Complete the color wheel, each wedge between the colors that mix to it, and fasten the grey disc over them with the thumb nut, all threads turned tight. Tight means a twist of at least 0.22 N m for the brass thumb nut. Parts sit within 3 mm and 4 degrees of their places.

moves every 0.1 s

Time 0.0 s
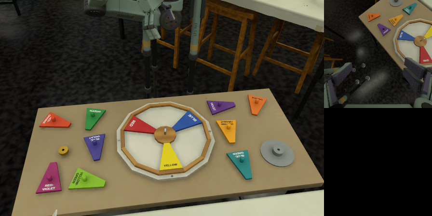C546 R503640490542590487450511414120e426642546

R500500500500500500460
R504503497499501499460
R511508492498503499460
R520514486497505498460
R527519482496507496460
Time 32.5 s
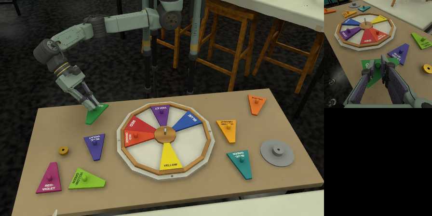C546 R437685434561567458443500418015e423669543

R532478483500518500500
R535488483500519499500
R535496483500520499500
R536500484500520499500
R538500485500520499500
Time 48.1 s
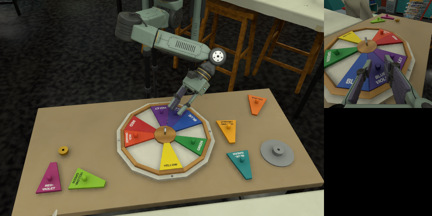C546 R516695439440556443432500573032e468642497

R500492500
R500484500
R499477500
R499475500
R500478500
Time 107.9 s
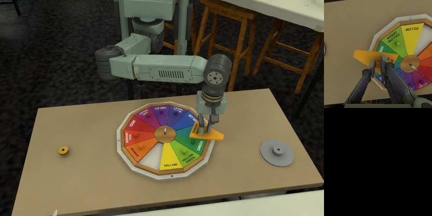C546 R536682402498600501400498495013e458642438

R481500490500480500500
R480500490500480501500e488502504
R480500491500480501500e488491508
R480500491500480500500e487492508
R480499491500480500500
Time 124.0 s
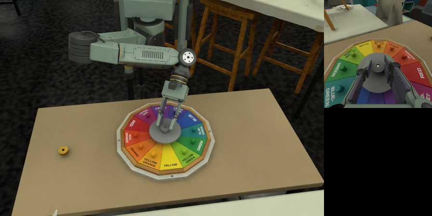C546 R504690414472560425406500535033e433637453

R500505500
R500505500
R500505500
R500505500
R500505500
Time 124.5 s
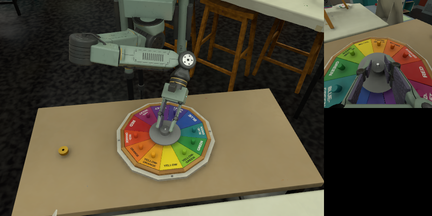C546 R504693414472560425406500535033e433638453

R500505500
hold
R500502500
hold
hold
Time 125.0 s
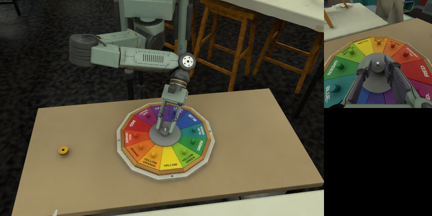C546 R504694414472560425406500535032e433639452

R500500500500500500510
R500499500500500500519
hold
hold
hold
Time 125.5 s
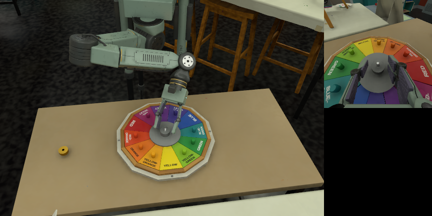C546 R504694414472560425406500535052e433639452

hold
hold
R498492498501499500500
R494483496502499499500
R484478490505498498500
R474478485508496498500
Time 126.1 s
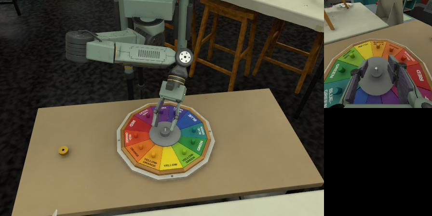C546 R501688412474563426406500533052e428638457

R462483480511493497500
R456489479512492496500
R452495479512492496500
R451499482512492497500
R450501484513492498500
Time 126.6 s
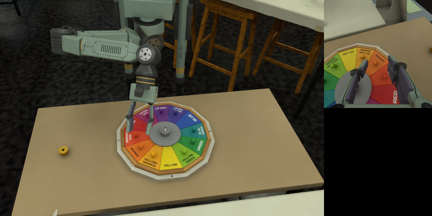C546 R479683402487579439402500520052e407648480

R450501486514492498500
R448501488514492498500
R448501490514492499500
R448501492514492500500
R448501493515492500500e499504501
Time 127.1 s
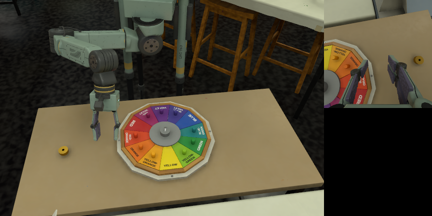C546 R452684396498592460400500506052e402654490

R447501495516492500500
R447501496516491501500
R451502498514491502500
R456505499514492502500e506488491
R462509500512493502500e507484491
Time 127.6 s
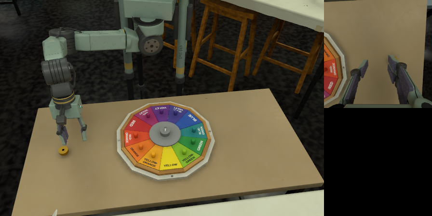C546 R426685395502599486400501491052e403652486

R467511500510495502500
R476513501508496502500
R484514500506497502500e503497496
R490513500503498502500e502493499
R495509500e501493502
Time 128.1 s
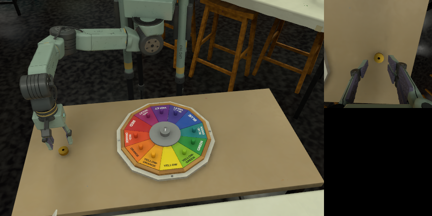C546 R414692395500600500401500483052e405648483

R498505500
R500502500
hold
hold
hold
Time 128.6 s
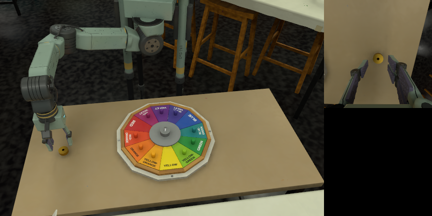C546 R414693395500600500401500483052e405648484

R500508500
R500516500
R500520500
R500519500500500500493
R500515500
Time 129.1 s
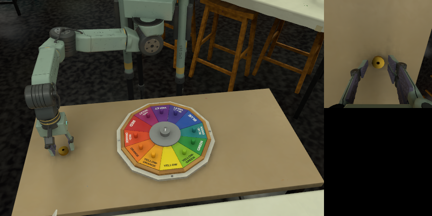C546 R414701395500600500401500483050e404651484

R500510500
R500506500
hold
hold
R500500500500500500477
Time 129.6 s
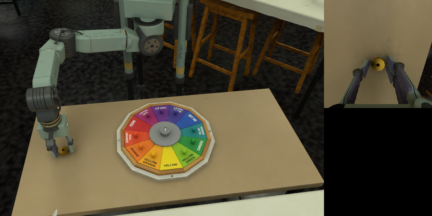C546 R413703395500600500401500483045e404653484

hold
hold
hold
hold
hold
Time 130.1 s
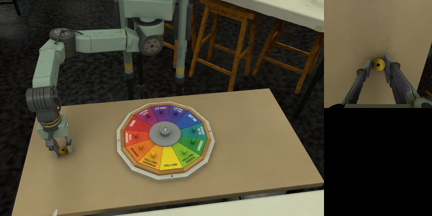C546 R413703395500600500401500483032e404653484

hold
hold
R501490500
R503479500500499500500
R509468500500496500500
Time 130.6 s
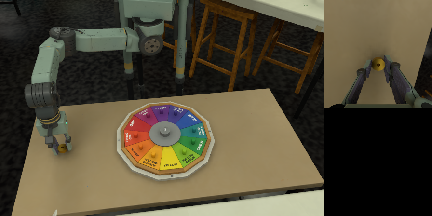C546 R414698395500600500402500482032e405651484

R516463499500493500500
R528464499500490500500
R540469499501486500500
R548481500501483500500
R552492501500482500500
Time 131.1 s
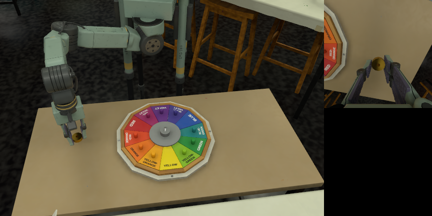C546 R433683394499600500408500460032e409642480

R553499503500482499500
R554499504500482499500
R555499506500482499500
R555500507500482500500
R553500509500483499500
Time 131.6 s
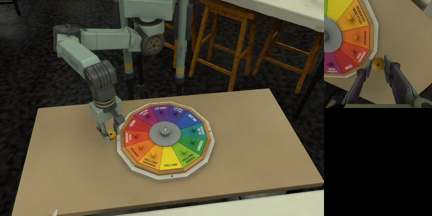C546 R461683397500600500426499433032e413641473

R554499511500483499500
R552499514500484500500
R550500516500484500500
R548501517501485499500
R544501516501486499500
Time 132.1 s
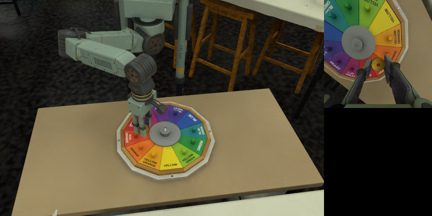C546 R488683405500600500448500414032e420640464

R539502516500488499500
R533503516500489499500
R526504514500491499500
R519505510500493500500
R514506507500495500500
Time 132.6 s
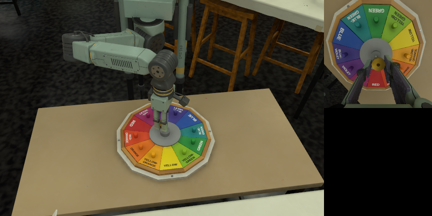C546 R502685412500600500464500407031e426640458

R508506504
hold
R501501501
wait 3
R500499500500499500500
hold
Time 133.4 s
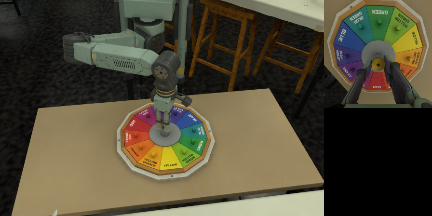C546 R504686412500600500465500406031e426641457

R500500500
hold
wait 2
R499502500
R499504500
R500505500
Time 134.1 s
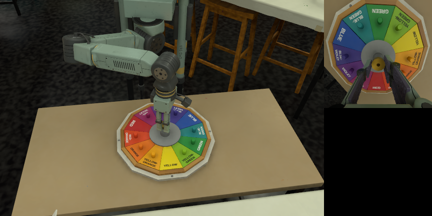C546 R503688412501600500465500406031e426641457

R500505500
R500505500
R500505500
R500505500
R500505500
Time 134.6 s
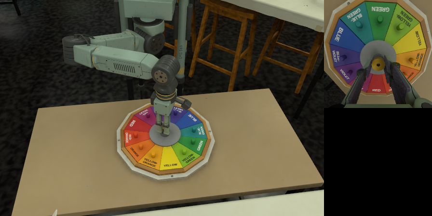C546 R504691412500600500465500406031e426642457

R500504500
R500500500
hold
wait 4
R500500500500515500500
R500500500500532500500
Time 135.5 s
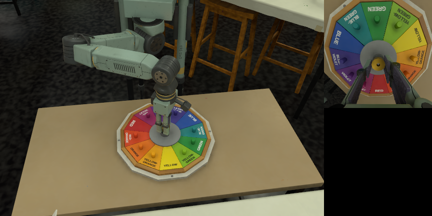C546 R504691412500600500453500412032e426642457

R500500500500544500500
R500500500500550500500e502486505
R500500500501552500500e500497501
R500500500501553500500
R500500500500553500500e500502499
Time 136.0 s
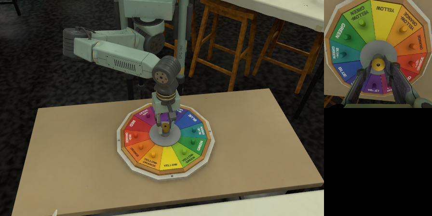C546 R504691412500600500401500484031e427636459

R500500500500553500500e499502500
R500500500500553499500e499503500
R500500500500554499500e500499501
R500500500501553500500e499503499
R499500500501553499500e499503499
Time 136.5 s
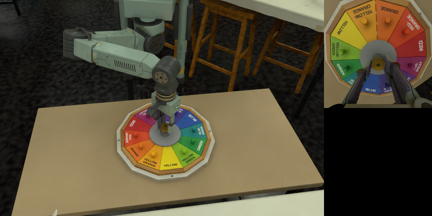C546 R504691412500600500430500572031e427637459

R499500500500553500500
R499500500500553500500e501499500
R500500500500547500500e500503499
R500500500501536500510
R500500500500508500500
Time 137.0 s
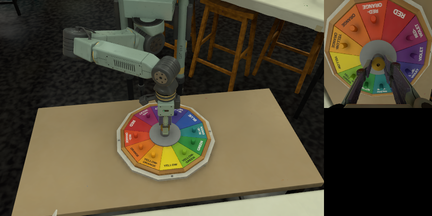C546 R504691412500600500501500600034e427636459

R500500500500477500500
R500501501500456500500
R500500500500447500500
R500500500500442500500e499522491
R501500500500442500500
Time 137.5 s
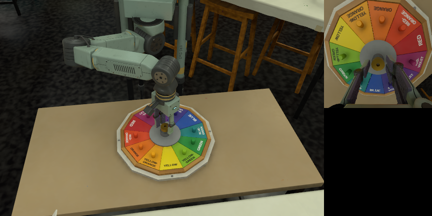C546 R504691412501600500425500567042e426643457

R501501501500442500500e500510496
R500500501499442500500e500501500
R499500500499443500500
R500500500500443500500e500500500
R500500500500442500500
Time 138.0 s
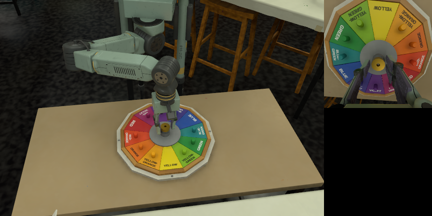C546 R504691412501600500405501470042e426647455

R500500500499443500500e500497501
R500500500499442500500e500497501
R499500501500443501500e500499500
R499500501500441500500e500498501
R500500500500442500500
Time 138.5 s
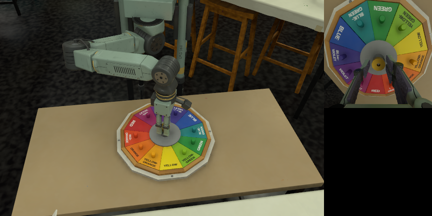C546 R503691413501600500479500402042e426646456

R500500500500443500500e500501500
R500500499500443500500e500500500
R499500499499444500500e500500500
R500500500499443500500e500497501
R500500500500442500500
